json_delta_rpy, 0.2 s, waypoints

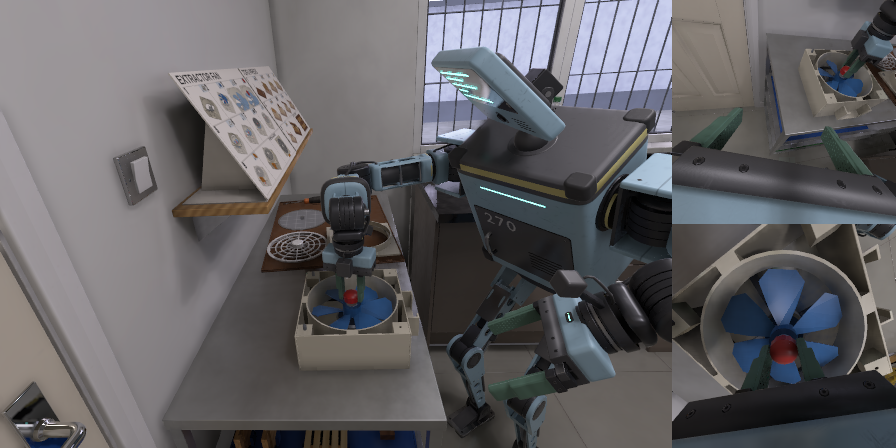R 572 -99 111, 0 1 -100, -65 76 1, 35. L 550 258 219, 47 -61 -64, -79 -61 1, 110. Base. Camera 910 456 606, -44 -79 -43, -86 51 -6

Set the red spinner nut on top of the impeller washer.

{"right": {"position": {"x": -1.1, "y": -0.3, "z": -1.4}, "grip": 0.26}, "left": {"position": {"x": -0.1, "y": 0.2, "z": 0.1}, "rotation": {"roll": -0.1, "pitch": 0.0, "yaw": -0.1}}, "base": {"forward": 0.1, "left": 0.2, "turn_left": 0.0}}
